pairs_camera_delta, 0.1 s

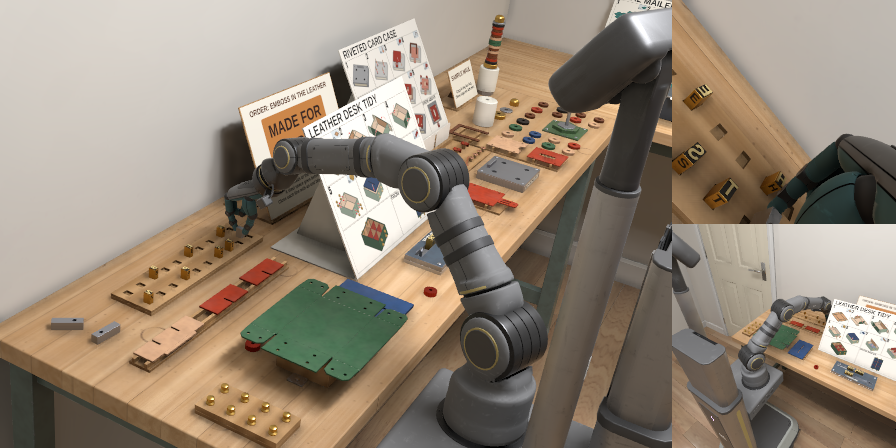R -184 6 1779, -8 84 53, -85 -34 41, 3, tips 13 27 104, 13 49 105, 5 37 57. Base. Camera 887, 12 -88 -46

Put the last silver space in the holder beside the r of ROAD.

position x=+26 y=-23 z=-31 rotation rx=+0.3 ry=+0.7 rz=-0.1 grip=-3 thumb thumb_x=+1 thumb_y=+11 thumb_z=-3 index index_x=+1 index_y=-11 index_z=-4 middle middle_x=+0 middle_y=+0 middle_z=-2 | base forward=+0 left=+0 turn_left=+0.0
